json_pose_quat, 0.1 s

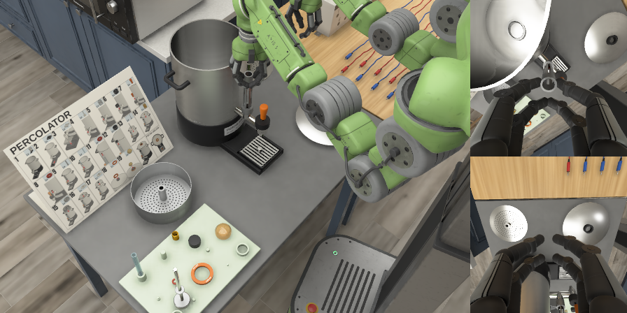R 494 -370 270, 0 0 -100, -97 26 0, 12, tips 19 -14 146, 18 14 147, -18 14 147, -18 -14 146. L 524 -51 319, 0 0 -100, -87 -49 0, 19, tips 19 17 146, 18 -18 147, -18 -6 146, -18 4 146. Base. Camera 137 813 1256, 26 -53 -81, -89 -45 1
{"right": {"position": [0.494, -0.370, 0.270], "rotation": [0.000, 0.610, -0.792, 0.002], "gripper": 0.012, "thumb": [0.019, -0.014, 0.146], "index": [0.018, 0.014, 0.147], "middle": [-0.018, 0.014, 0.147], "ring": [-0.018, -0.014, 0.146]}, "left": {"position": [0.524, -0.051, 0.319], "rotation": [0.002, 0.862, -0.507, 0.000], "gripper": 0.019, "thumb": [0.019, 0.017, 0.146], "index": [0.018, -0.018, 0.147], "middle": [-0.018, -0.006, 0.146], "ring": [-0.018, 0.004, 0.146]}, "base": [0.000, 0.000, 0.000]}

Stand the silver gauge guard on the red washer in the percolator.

{"left": {"position": [0.526, -0.051, 0.318], "rotation": [0.002, 0.827, -0.562, -0.001], "gripper": 0.004, "thumb": [0.019, 0.001, 0.139], "index": [0.018, 0.008, 0.135], "middle": [-0.018, 0.016, 0.133], "ring": [-0.018, -0.019, 0.133]}}
